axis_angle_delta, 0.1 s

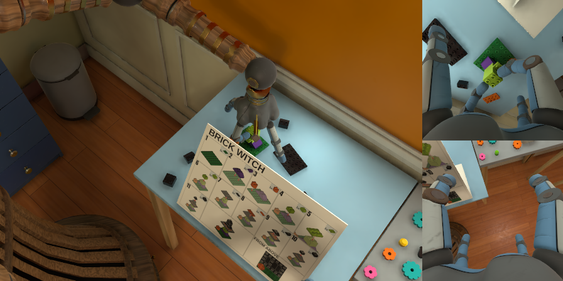R 645 -417 236, 49 9 -87, -36 -89 -29, 195, tips 0 -110 179, 109 0 179, 0 109 179, -109 0 179. L 722 190 59, -1 0 -100, -89 -46 1, 34, tips 0 27 162, 127 0 173, 0 -27 162, -117 0 176. Base. Camera 460 -470 1198, 10 50 -86, 97 -22 -2

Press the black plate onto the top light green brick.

right position: 0.0 0.0 0.0
left gripper: 4.7; thumb: 0.0 0.6 0.0; index: 1.0 0.0 -0.7; middle: 0.0 -0.7 0.0; ring: -1.8 0.0 -1.0
base: 0.0 0.0 0.0
